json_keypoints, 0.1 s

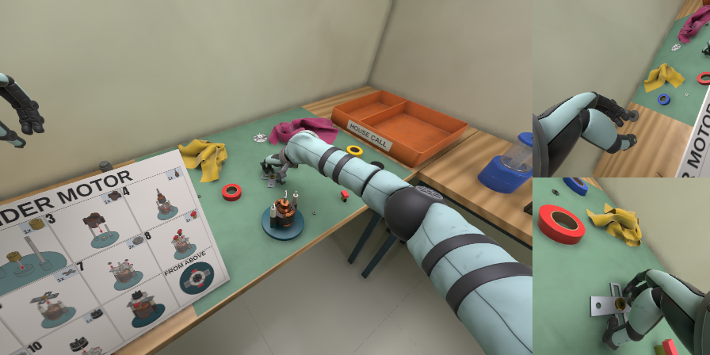R 703 -90 -2, 0 0 -100, 82 58 0, 29, tips 13 11 90, 13 68 91, 5 37 62. L 483 308 327, 0 0 -100, -99 -12 0, 23, tips 13 -22 104, 20 -57 105, 5 -57 106. Base. Camera 176 -8 506, 72 -8 -69, -10 -99 2
{"right": {"points": [703.0, -90.0, 118.1, 683.3, -103.7, -2.0, 723.4, -75.4, -1.8], "thumb": [12.8, 10.7, 90.5], "index": [12.9, 68.1, 91.2], "middle": [5.1, 36.6, 62.4]}, "left": {"points": [483.5, 307.4, 447.0, 462.2, 305.0, 327.0, 504.6, 310.1, 327.0], "thumb": [12.8, -21.7, 104.1], "index": [20.1, -57.0, 105.1], "middle": [4.9, -57.0, 105.6]}, "base": [0.0, 0.0, 0.000]}

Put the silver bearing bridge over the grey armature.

{"right": {"points": [702.4, -90.1, 115.3, 682.8, -103.9, -4.8, 722.9, -75.7, -4.6], "thumb": [12.9, 10.4, 90.4], "index": [12.7, 67.8, 91.5], "middle": [5.2, 36.6, 61.9]}, "left": {"points": [483.3, 307.5, 446.9, 462.1, 305.0, 327.0, 504.4, 310.2, 326.9], "index": [20.0, -56.9, 105.0], "middle": [4.9, -57.1, 105.5]}, "base": [0.0, 0.1, 0.000]}
